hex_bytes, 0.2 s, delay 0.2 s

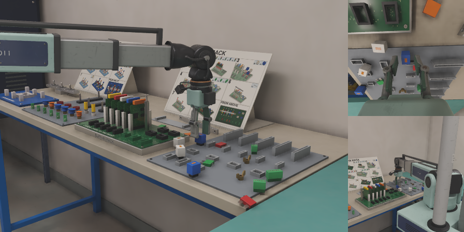R 82 345 1160, 2 100 0, 72 -1 70, 40. Base. Camera 390, 0 25 97, 100 0 0

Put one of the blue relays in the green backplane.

800800800800800800955800800800
